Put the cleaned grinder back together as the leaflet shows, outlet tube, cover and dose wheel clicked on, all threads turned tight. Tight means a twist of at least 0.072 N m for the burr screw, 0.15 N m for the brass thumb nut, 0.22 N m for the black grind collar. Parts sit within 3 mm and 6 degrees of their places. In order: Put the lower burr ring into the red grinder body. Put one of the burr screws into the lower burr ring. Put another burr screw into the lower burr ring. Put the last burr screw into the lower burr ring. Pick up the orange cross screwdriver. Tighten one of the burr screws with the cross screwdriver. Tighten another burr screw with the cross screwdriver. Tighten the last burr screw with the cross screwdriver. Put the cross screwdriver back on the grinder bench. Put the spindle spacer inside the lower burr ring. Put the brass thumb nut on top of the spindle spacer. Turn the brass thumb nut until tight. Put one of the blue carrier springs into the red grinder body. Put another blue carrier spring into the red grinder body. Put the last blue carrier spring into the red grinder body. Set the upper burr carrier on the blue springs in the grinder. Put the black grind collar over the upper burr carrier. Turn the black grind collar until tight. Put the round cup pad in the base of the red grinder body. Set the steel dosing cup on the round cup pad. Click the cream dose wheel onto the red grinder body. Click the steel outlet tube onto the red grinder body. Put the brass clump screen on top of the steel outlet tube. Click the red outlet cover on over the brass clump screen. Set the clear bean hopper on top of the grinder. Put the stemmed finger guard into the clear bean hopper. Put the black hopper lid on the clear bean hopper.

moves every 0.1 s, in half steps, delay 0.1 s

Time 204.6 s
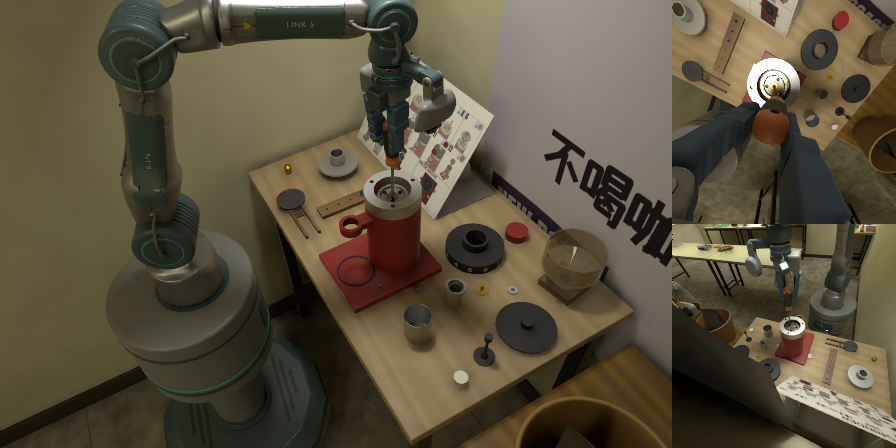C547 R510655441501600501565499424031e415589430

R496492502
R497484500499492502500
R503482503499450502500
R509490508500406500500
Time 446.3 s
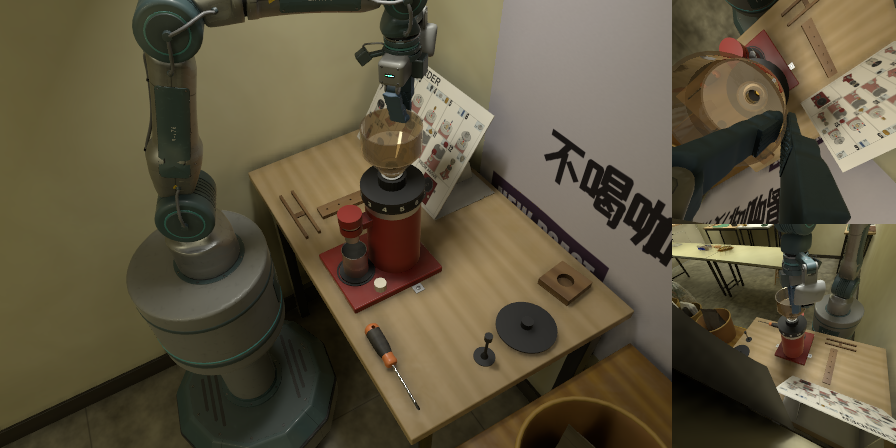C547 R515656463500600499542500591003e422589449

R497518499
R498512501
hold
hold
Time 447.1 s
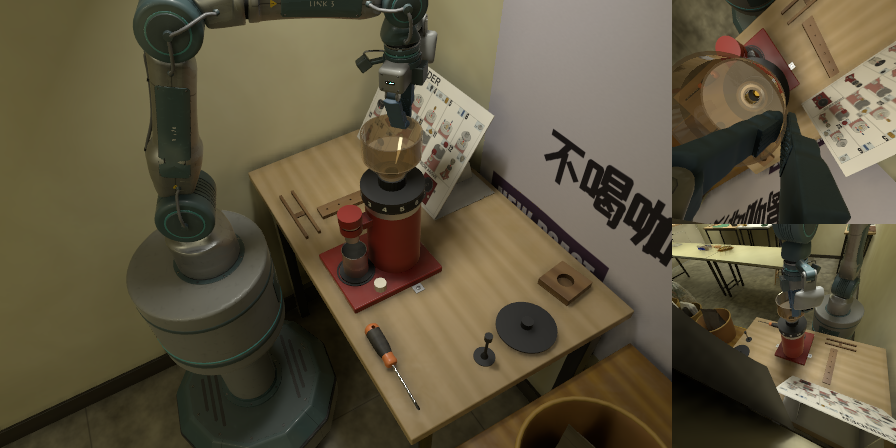C547 R515659463500600499542501591009e422589449

hold
hold
R496498502
hold
hold
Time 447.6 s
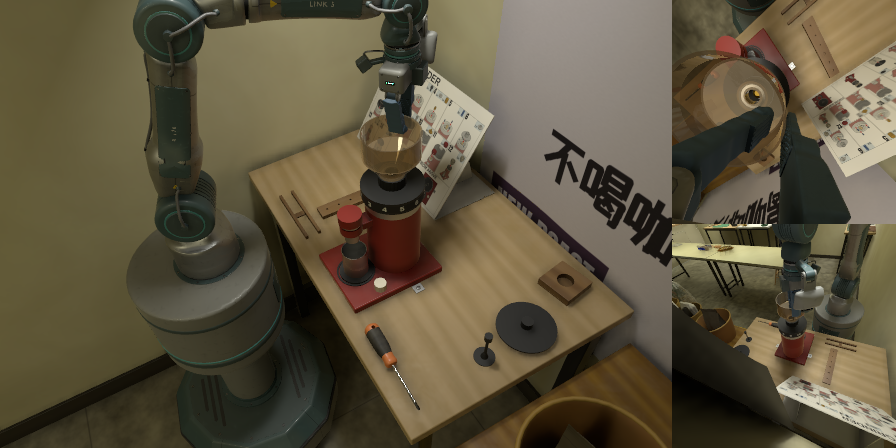C547 R515659463500600499542501591015e422589449

hold
R499492503
R501480506
R503456505
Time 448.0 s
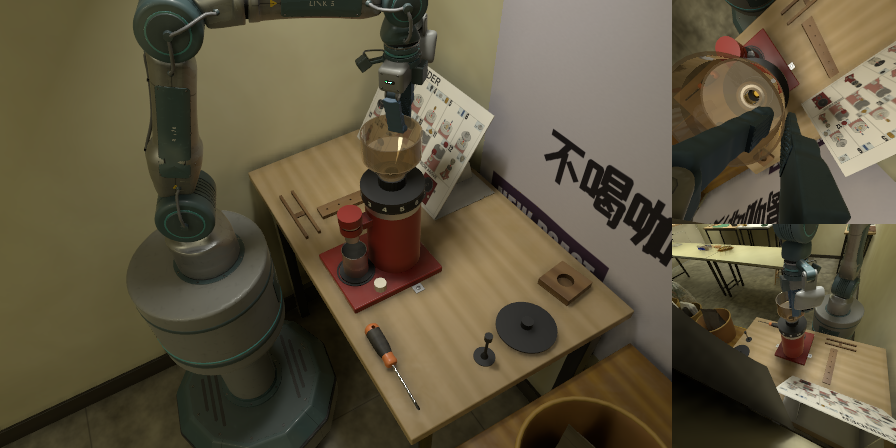C547 R515659464500600499542501591015e422589449

R505434496
R514420465500504500500
R528426432500506500500
R541462401500508500500
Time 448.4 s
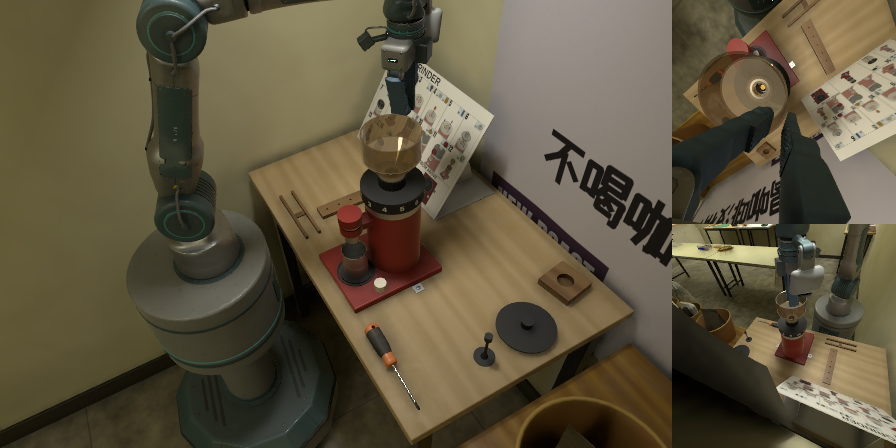C547 R519644458500600499544501590015e425590448

R548504385500510500503
R547544382500512500500
R546568387500514500504
R542586396499514498500
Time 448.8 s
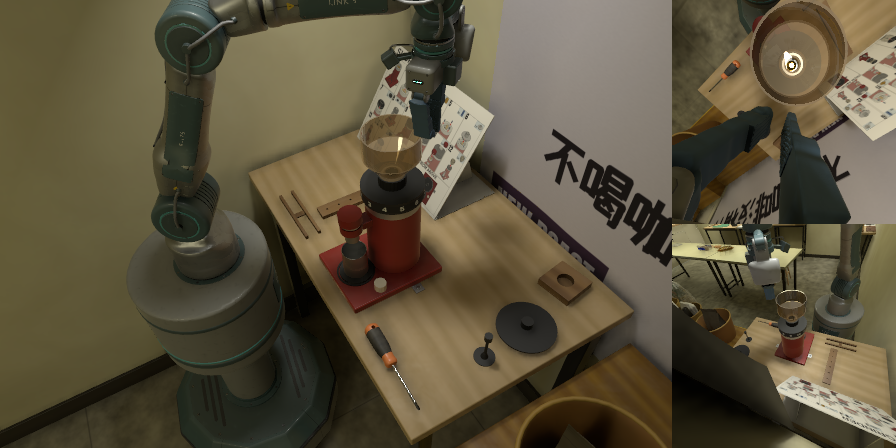C547 R527648439500600500549500587019e432592444

R539594402497516499503
R536598407497516499500
R535602412499516498500
R533606415499516498500
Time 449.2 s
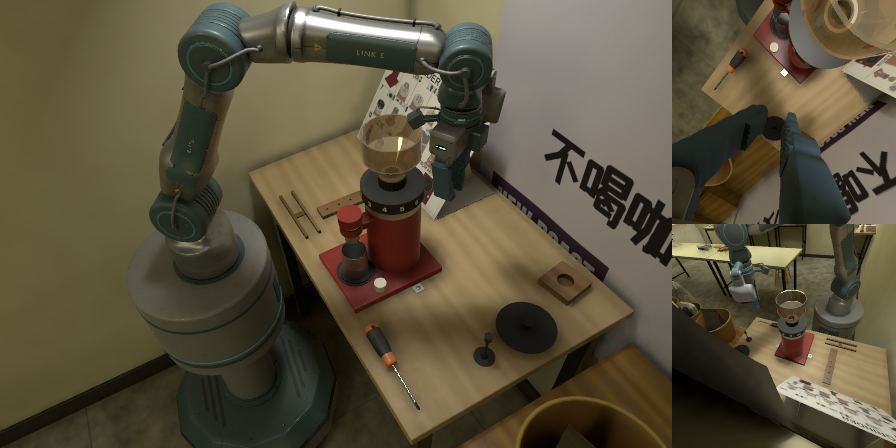C547 R536667419499600500558500581022e442596438

R532608419499516498503
R532612421499516498500
R531614422499514498500
R529616424499514499500
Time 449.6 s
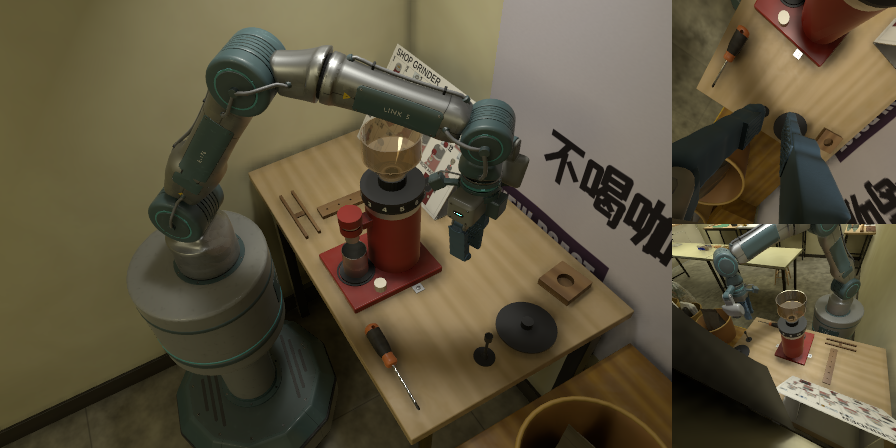C547 R543689403499600501567500574025e453603430

R528614427497512497500
R525610434497512497500
R524602442499510499500
R517582456
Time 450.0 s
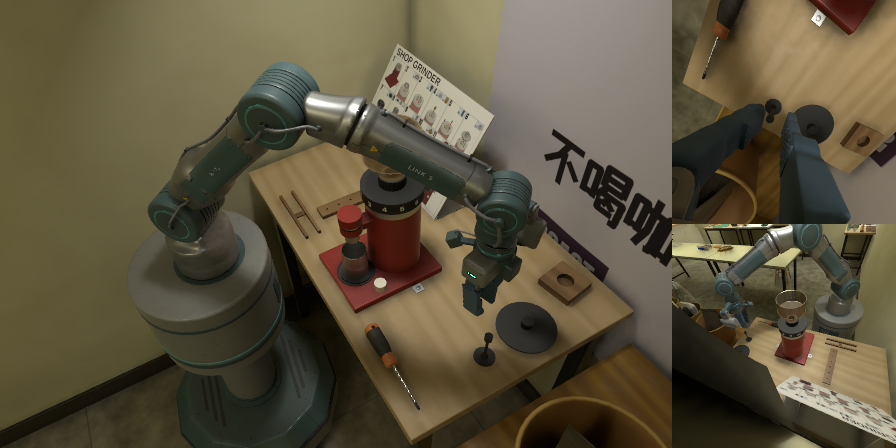C547 R550714388499600501573500568025e466617419

R511560467499504499500
R505532480
R502516491
hold
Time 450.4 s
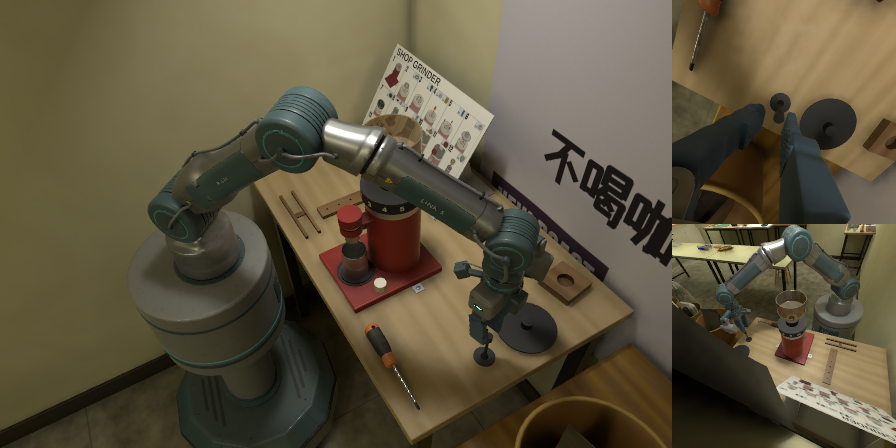C547 R552722383500600501575500567025e470622416

R499500502
hold
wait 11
R503508503
R507522504
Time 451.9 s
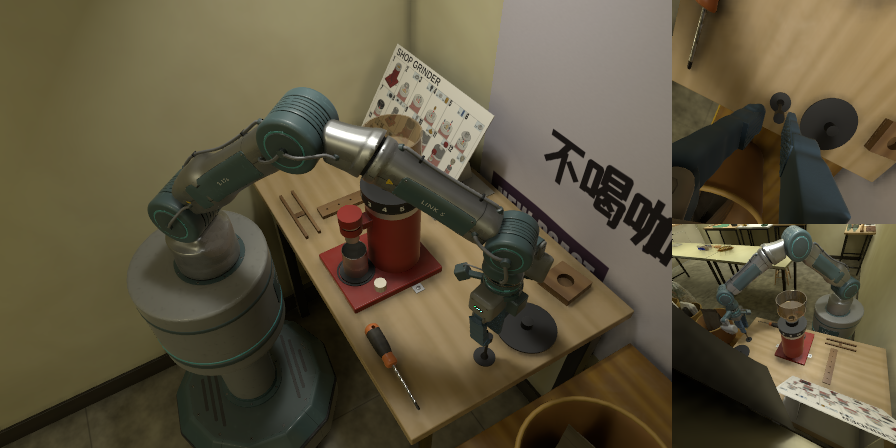C547 R552723383500600500575500567025e470623416

R506534505
R500536503500500500495
R493526499
R493512496
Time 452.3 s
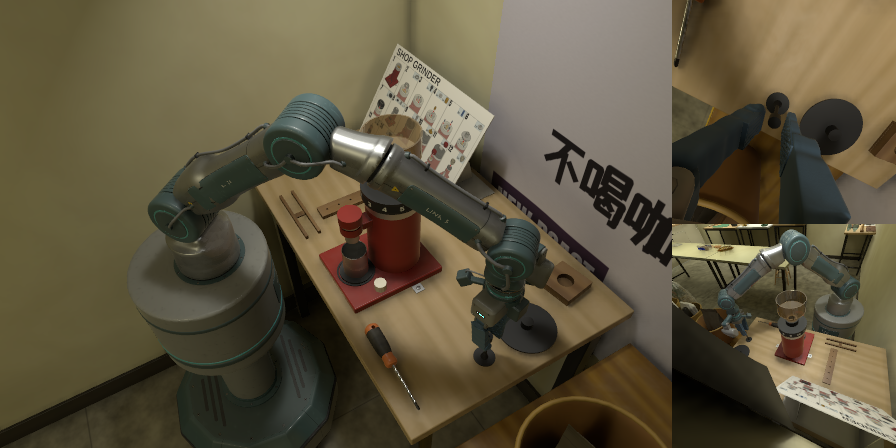C547 R553730384500600500575500567024e473626415

hold
hold
hold
R497498500498500499490
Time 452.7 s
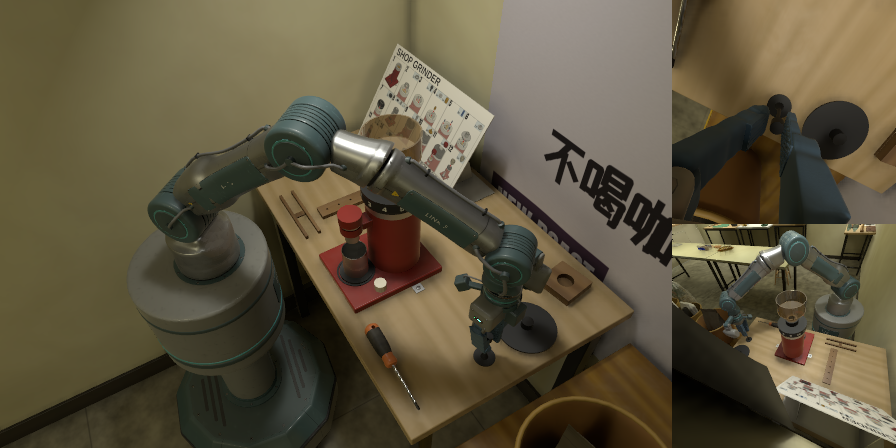C547 R553731383500600500575500567020e472626415

hold
hold
hold
R499498502500500500494
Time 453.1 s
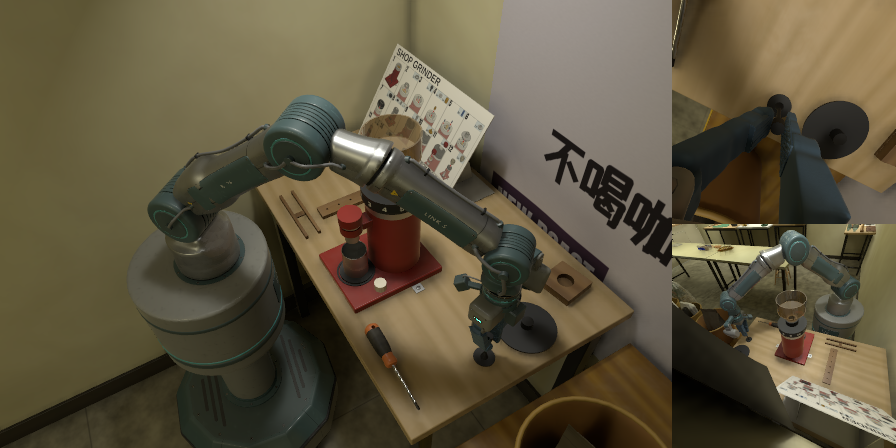C547 R553731383500600500575500567015e472626415

hold
R497498500500500500504
hold
hold
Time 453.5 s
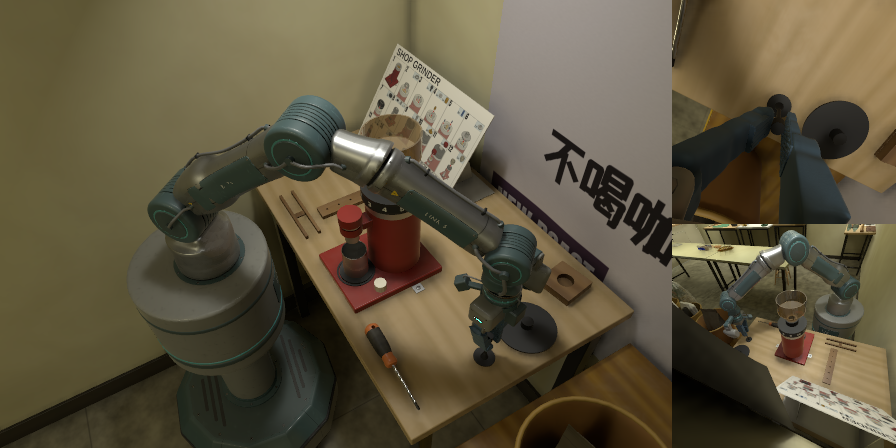C547 R553731383500600500575500567014e472626415

hold
hold
R497482503
R496462505
R491426513500498500500
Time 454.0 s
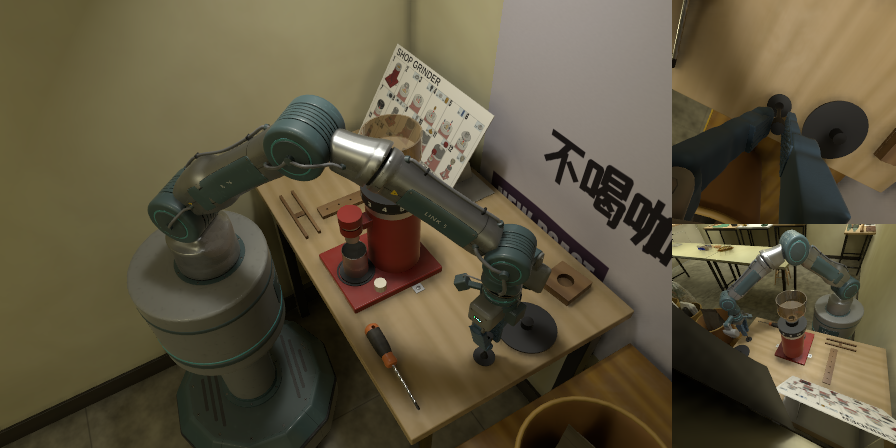C547 R553730383500600500575500567014e472626415

R486400522500496500500
R479374532500494500500
R476364538500494500500
R473358544501492501500
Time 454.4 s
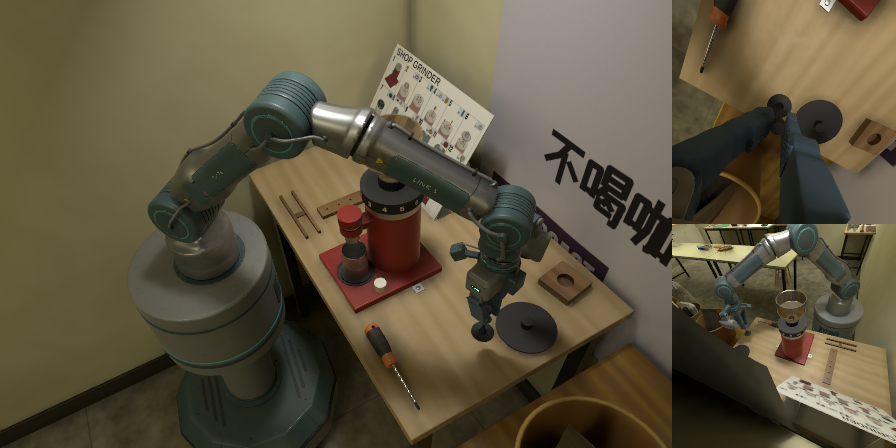C547 R549706389501600500572500569014e463614421

R470360549501492501500
R467362554500490503500
R462364558500490503500
R461368563501490501500
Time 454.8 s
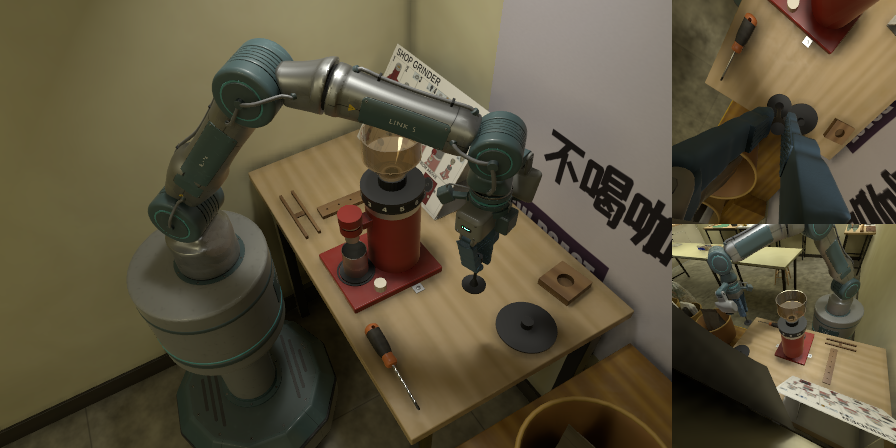C547 R544682397500600499568500573014e455606426

R458370566501490501500
R457374571501490501500
R453378578501490502500
R450384584500490500500
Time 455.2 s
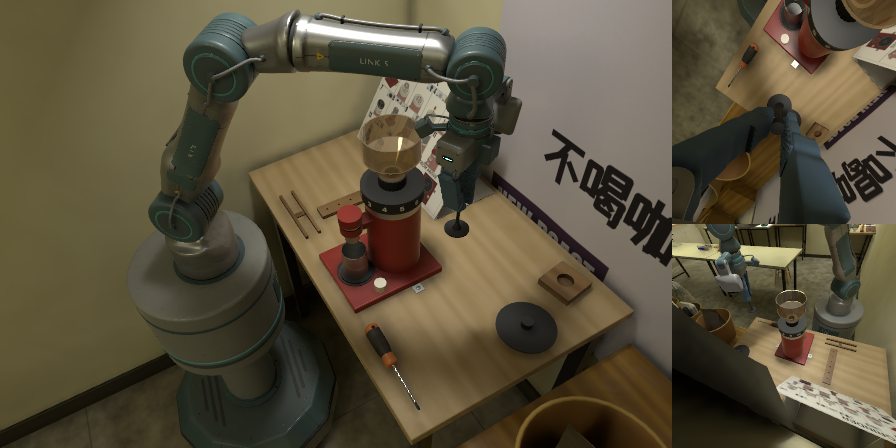C547 R536657410500600499563500578014e445598433

R445390588501490502500
R441400597501490502500
R437412602501492502500
R429436613501492502500
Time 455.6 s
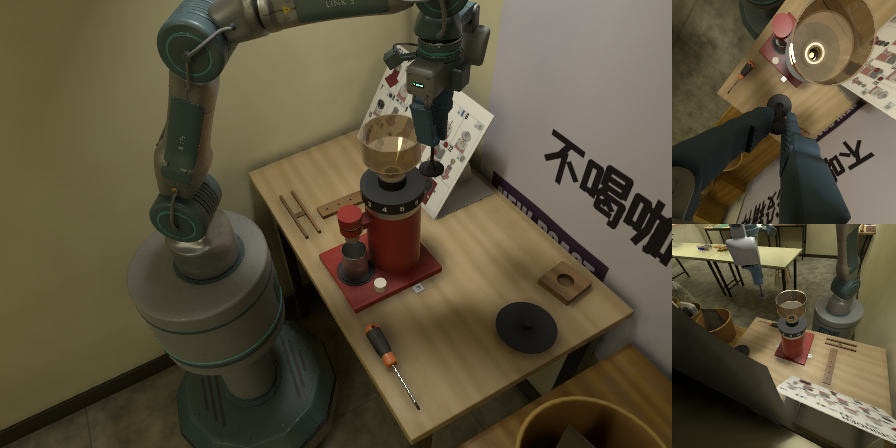C547 R523634431500600499557501582014e431592442

R428462617503492500500
R438504601
R453538574501496502500
R476566540
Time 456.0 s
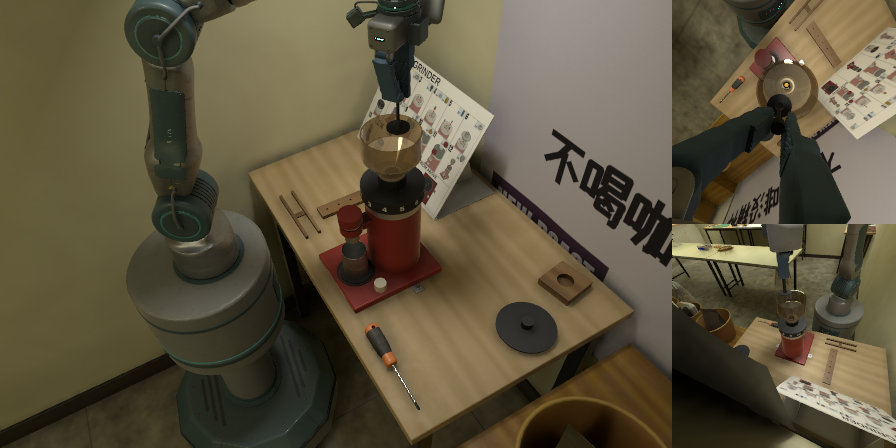C547 R512632449501600499554500584014e421589446

R491574515
R497578502
R496576498
R496570500
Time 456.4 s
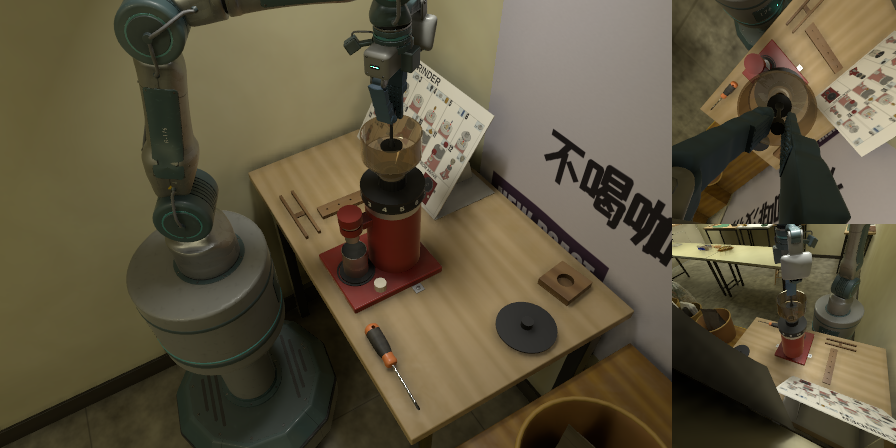C547 R510647452499600500553501585014e417588447

R497560499
R498540501
R497520499
hold
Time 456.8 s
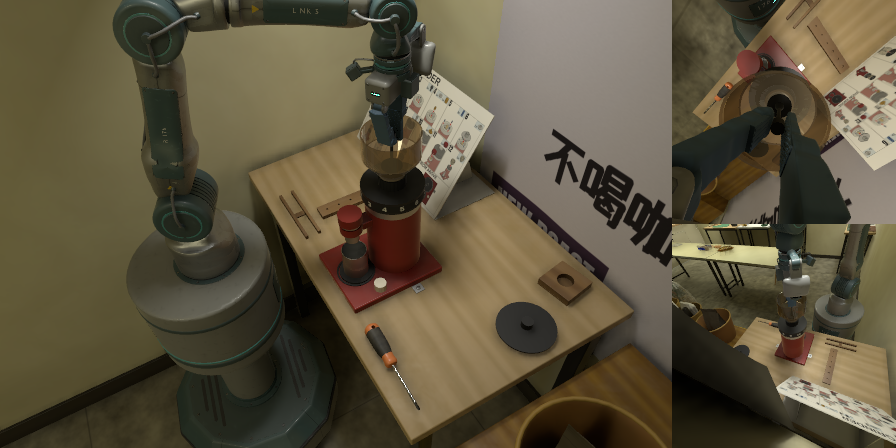C547 R510658452500600500553501585014e416588447

hold
R498498501
hold
hold
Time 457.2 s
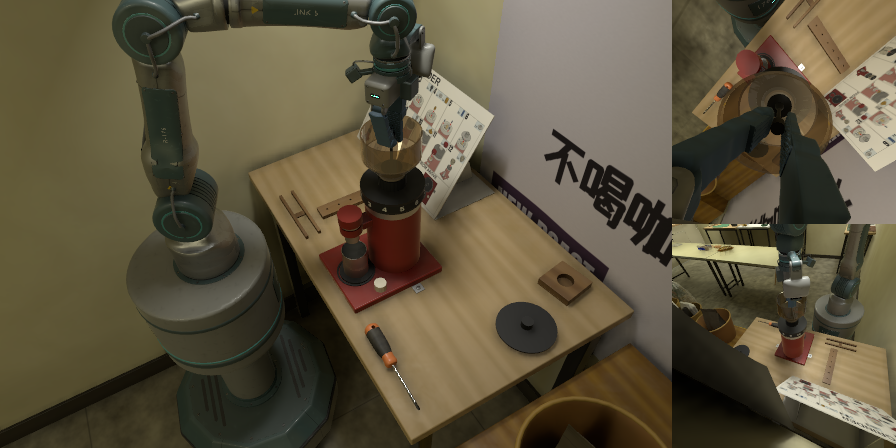C547 R510659452500600500553500585014e416588447

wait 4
R496500498502500499500
R496504498503500498500
R496506498
R497508499
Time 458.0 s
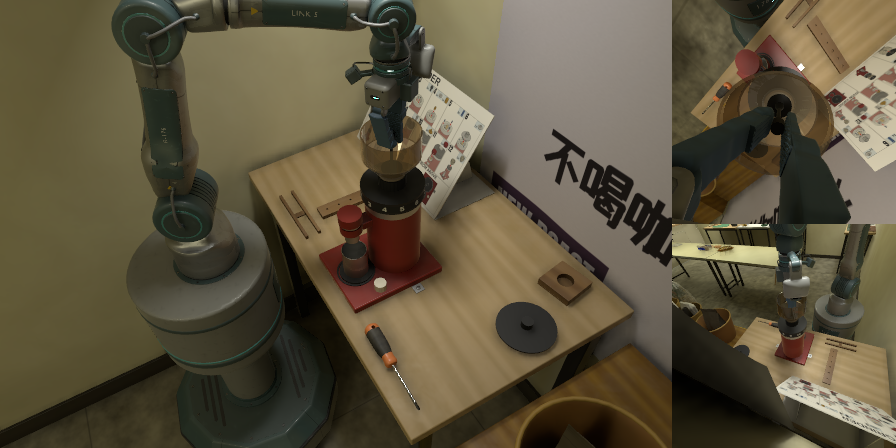C547 R510659452500600501553499585014e415587447

hold
hold
hold
hold
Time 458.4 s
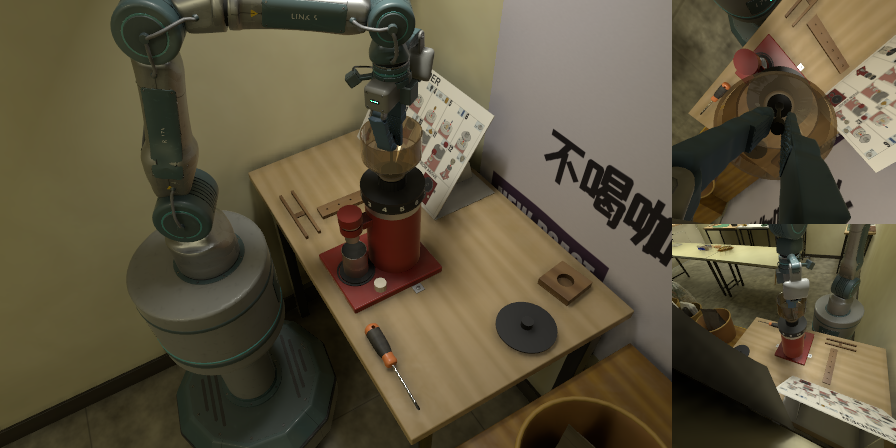C547 R510660452500600501553499585014e415587447

R497498499500500500510
R497498499500500500509
hold
hold
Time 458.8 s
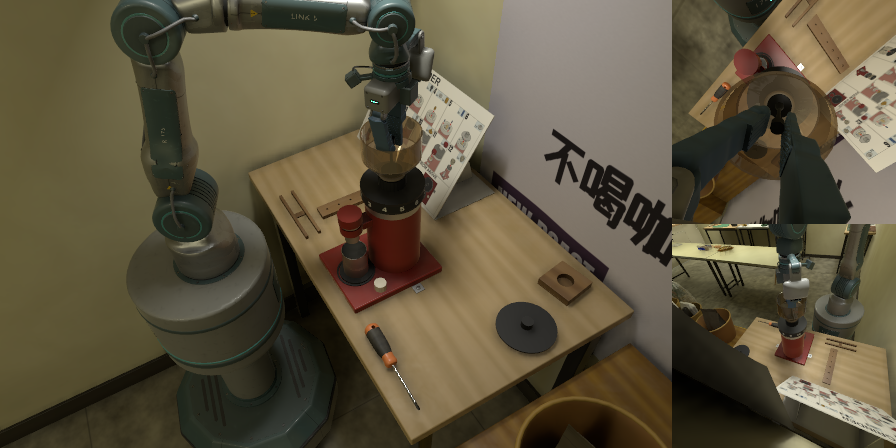C547 R510660451500600501553499585024e415587447

hold
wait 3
R499490503
R502480506
R499468506
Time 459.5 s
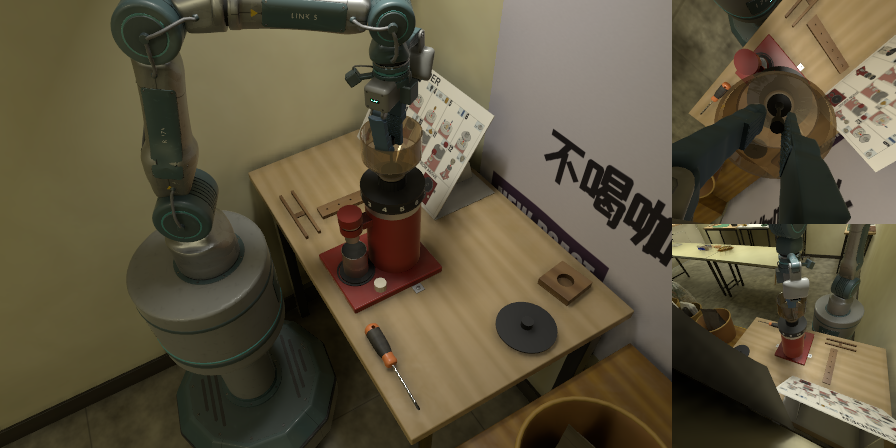C547 R510660452500600501553499585024e416587447

R498462504
R498466501
R498480501
R497492499
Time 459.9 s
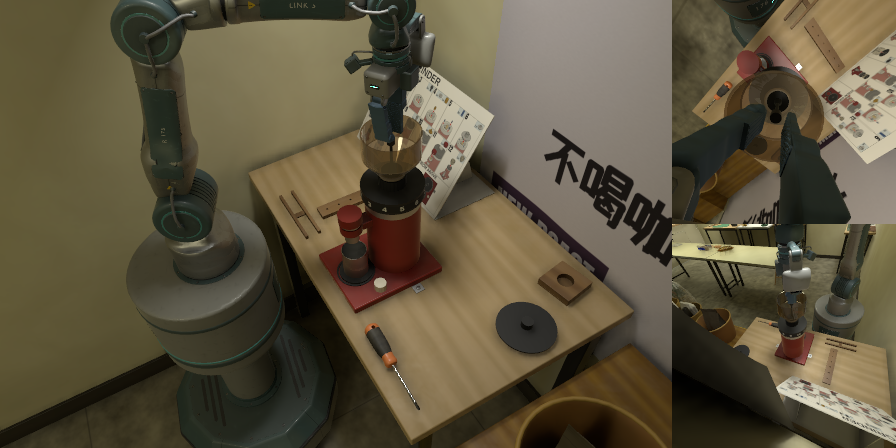C547 R510653452501600501553499585024e415587447

hold
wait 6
R497496499
R497486499e500488500
R497472499e500472500
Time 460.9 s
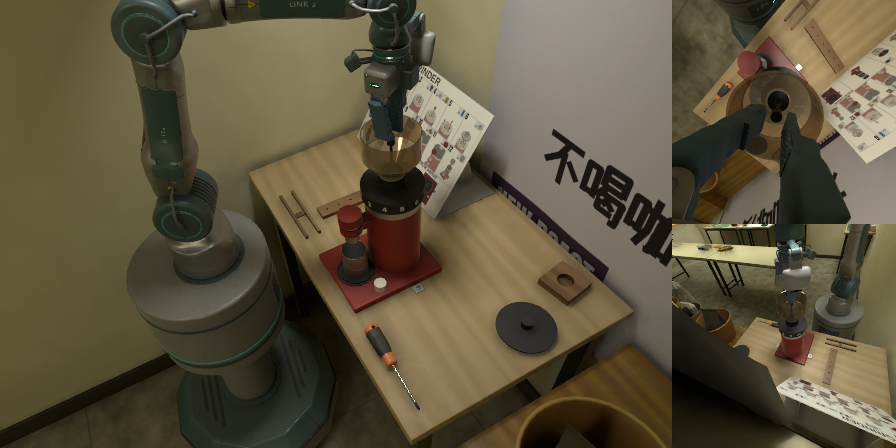C547 R510652452500600501553499585024e415587447

R498456501e500458500
R498446501e503454501
R498440501e503454501
R497444499e500454500
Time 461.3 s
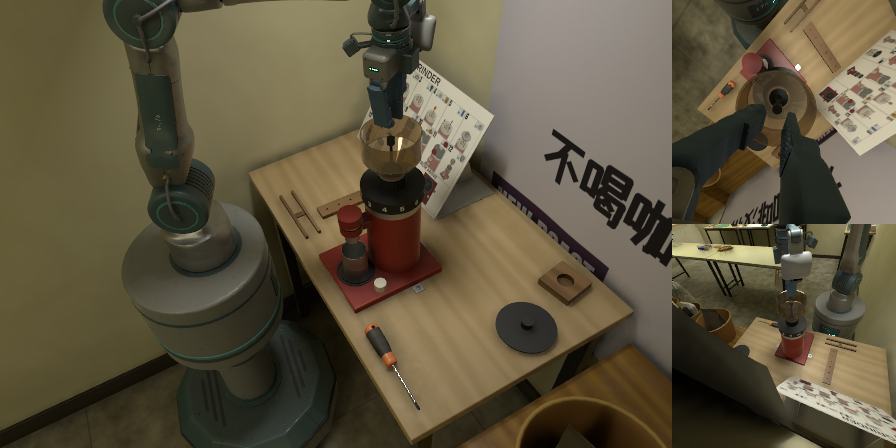C547 R510642452500600501553499585024e415578447

R497450499e500454500
R497452499e500454500
R498452501e503454501
R498454501e503454501
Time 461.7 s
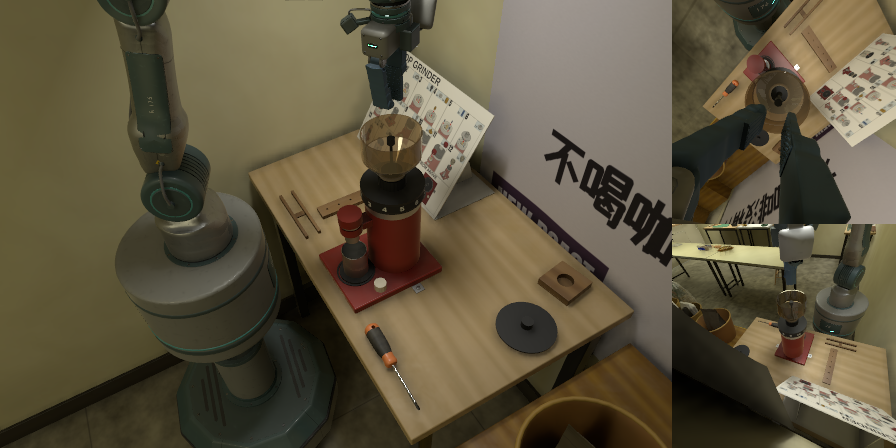C547 R510634452500600501553499585024e415571447

R498452501e500454500
R497450499e500454500
R497450499e500454500
R497454499e500454500
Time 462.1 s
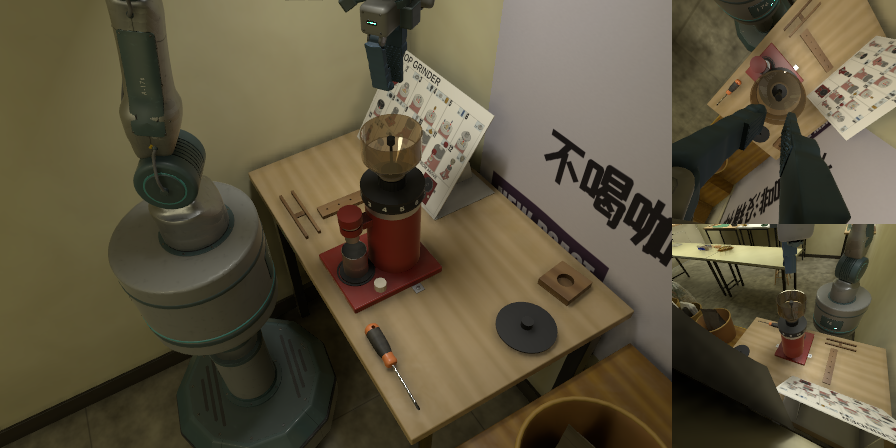C547 R510625452500600501553499585024e415562447

R496462500e500454500
R497472502e500462500
R498486501
hold
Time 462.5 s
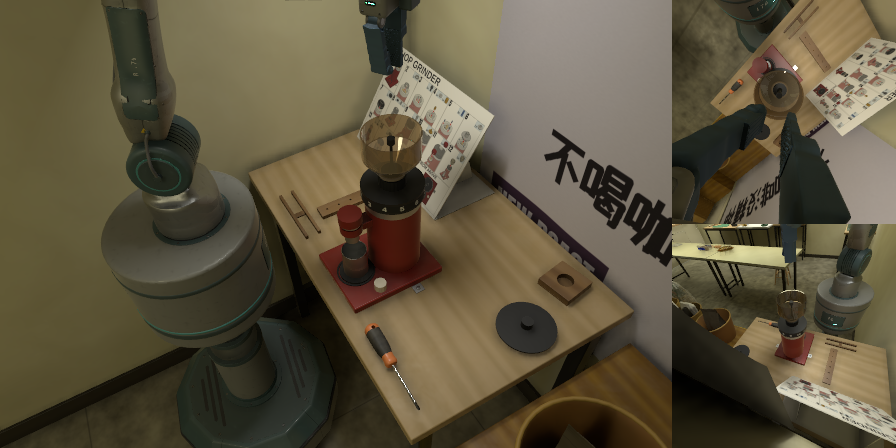C547 R510618452501600501553499585024e415552447

hold
hold
hold
R497498499
R505510492
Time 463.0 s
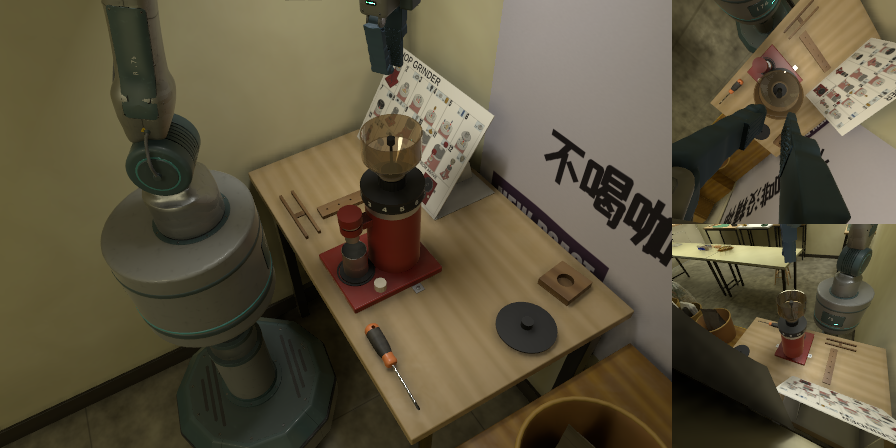C547 R510618452500600501553499585024e416552447

R517528482499498498500
R534558468500494500500
R550584456500490500500
R560606449500486500500
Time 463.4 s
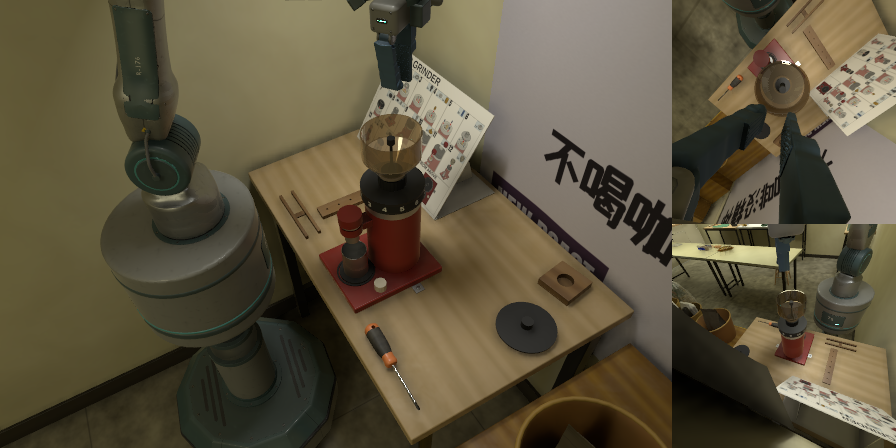C547 R515626448500600501551499586024e419553446

R565616445499484498503
R563618445499480498500
R564618445499480498504
R562618444498478496500
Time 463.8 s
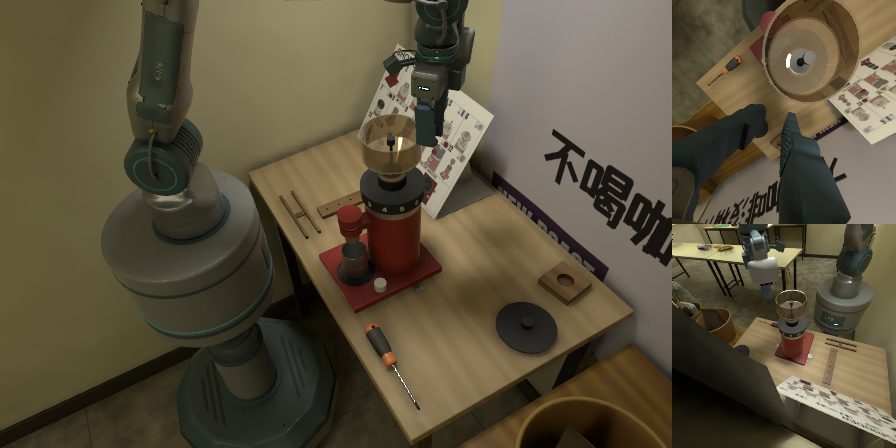C547 R531653436499600501539499592028e440560442

R561620445498478496500
R563618446499476496500
R564618447497476499504
R564618448498476499500
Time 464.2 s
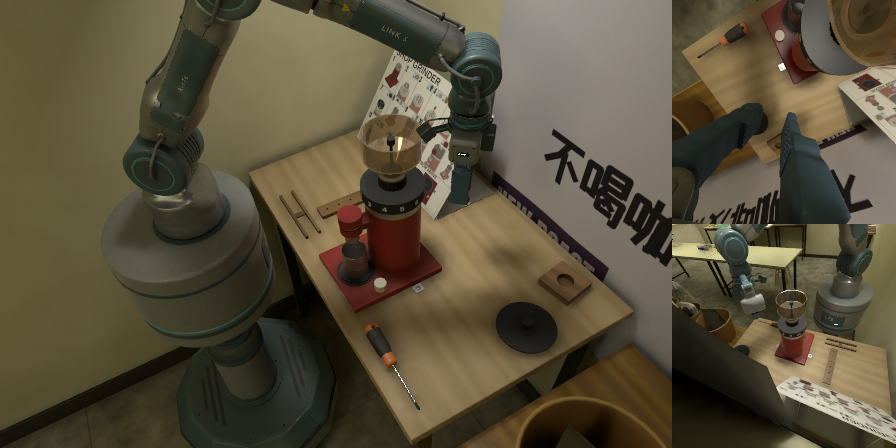C547 R542674426500600501526499597031e454568438

R563620447497478497500
R563618448499478496500
R562618449499478496500
R564620447499480496500
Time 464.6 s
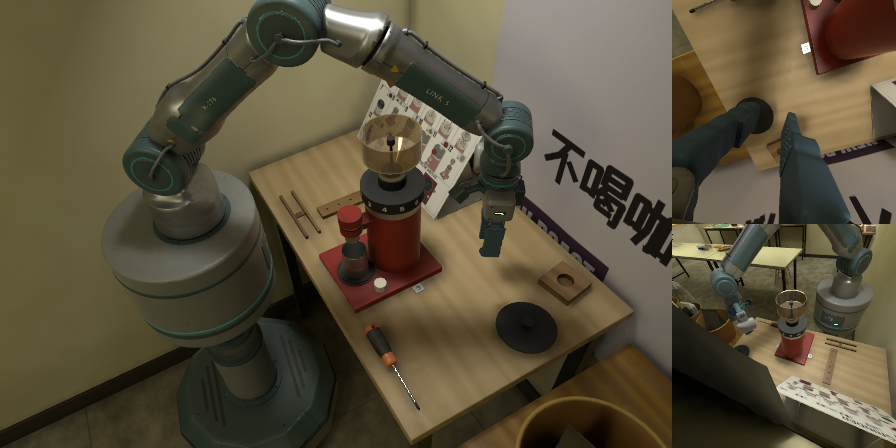C547 R557701414499600501508499600032e476589429

R564620448498482496500
R559618451498484498500
R555608455498486498500
R544588464498488498500
